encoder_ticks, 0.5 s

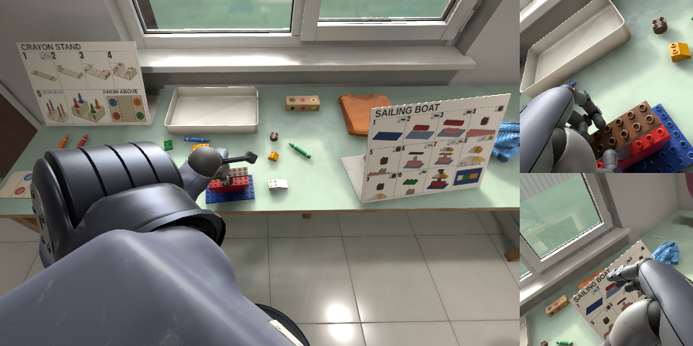R joints 47 26 -18 126 -124 83 -102, 500 -46 1236, 4 85 -53, 100 -2 3, 96, tips 15 -12 123, 21 106 124, 4 106 125, -13 107 122, -28 104 102. L joints -29 13 27 128 3 -75 44, 310 450 833, 6 -6 -100, -57 -82 1, 16, tips 17 -25 107, 18 -67 108, 6 -45 62, -10 -43 56, -22 -42 51. Torso joints 753. Base. Head 49 54. Camera 98 54 1454, 38 44 -81, 75 -66 0
2582,2340,1842,3483,642,2995,889,96,15,-12,123,21,106,124,4,106,125,-13,107,122,-28,104,102,1720,2199,2357,3504,2081,1190,2550,16,17,-25,107,18,-67,108,6,-45,62,-10,-43,56,-22,-42,51,753,0,0,2048,2602,2668

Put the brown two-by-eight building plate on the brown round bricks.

2582,2340,1841,3482,642,2995,889,96,15,-12,123,21,106,124,4,106,125,-13,107,122,-28,104,102,1720,2198,2355,3501,2080,1193,2550,19,16,-22,107,17,-69,108,6,-45,62,-10,-43,56,-21,-41,51,753,0,0,2048,2602,2668
